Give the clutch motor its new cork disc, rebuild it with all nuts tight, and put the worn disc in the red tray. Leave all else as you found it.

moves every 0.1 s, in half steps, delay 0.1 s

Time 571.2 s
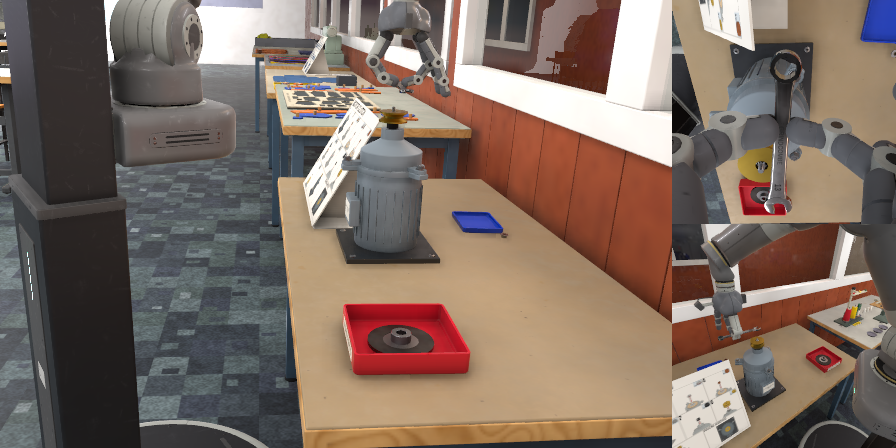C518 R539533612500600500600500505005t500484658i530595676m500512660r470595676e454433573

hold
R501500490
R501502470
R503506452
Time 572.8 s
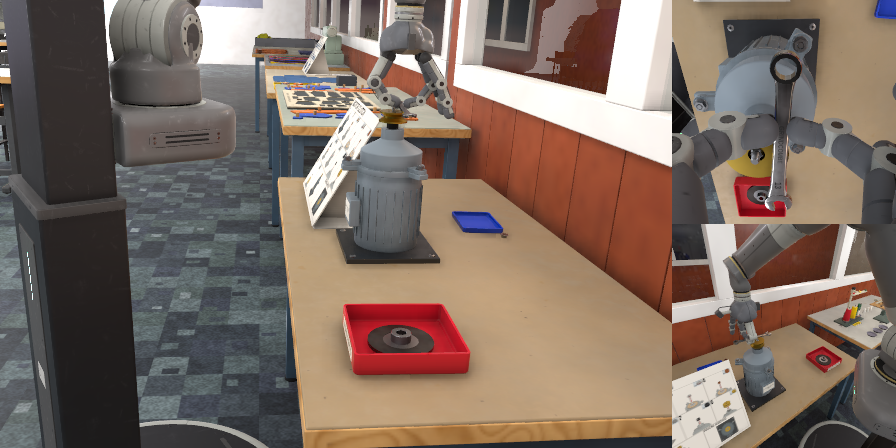C518 R540543598500600500600500506006t500483658i530595676m500513660r470595676e456431570

Rt500491500i500510495m500510500r500510495
Rt500494500i500517491m500508500r500517491
Ri500519489r500519489
Ri500516489r500515490
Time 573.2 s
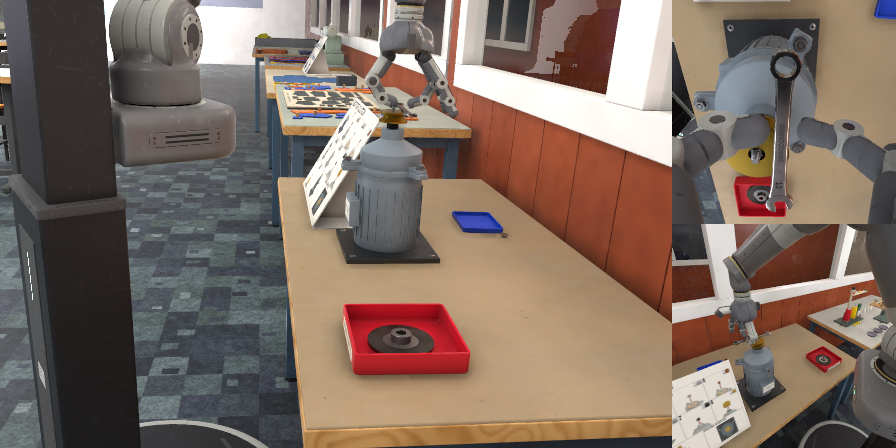C518 R540543598500600500600500506022t500476658i530606671m500521660r470607671e456431570

Ri500513490r500510492
Ri500510492r500508493
Ri500507494r500508493
R500494500
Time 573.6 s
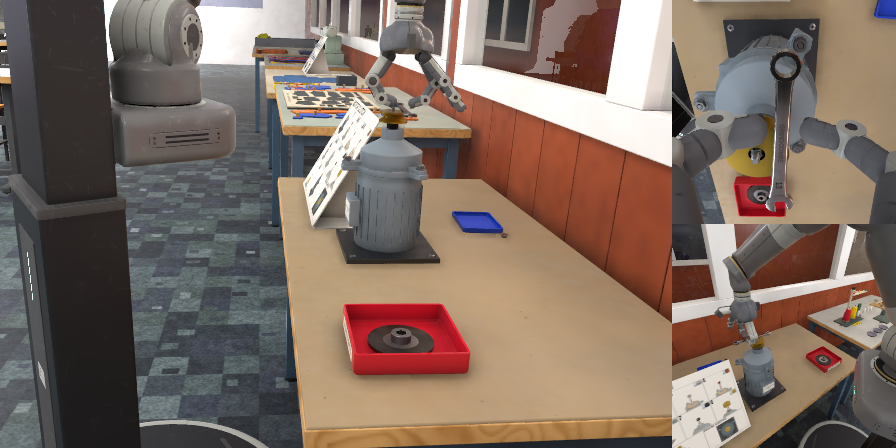C518 R540543598500600500600500506024t500475658i530622660m500522660r470620661e456431570

R500482500i500502498
R500472500e488494495
R500470500
R500478500500500500500
